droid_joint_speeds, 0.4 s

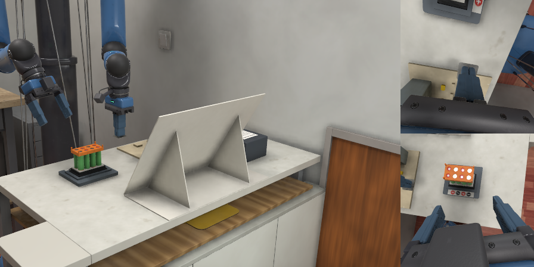R joints -16 1 106 15 -77 -26, 512 -32 174, 39 37 -84, 68 -73 0, 94. L joints -7 5 93 0 -99 123, 466 171 97, 0 0 -100, -89 -45 0, 0. Torso joints 825. Base. Camera 1901 -63 562, -90 32 -31, 33 94 4

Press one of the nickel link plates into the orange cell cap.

[0.00, 0.01, -0.01, 0.00, 0.00, 0.00, 0.00, -0.35, 0.67, -0.73, 0.00, 0.05, 0.35, 1.00, 0.000, 0.000, 0.000, 0.000]
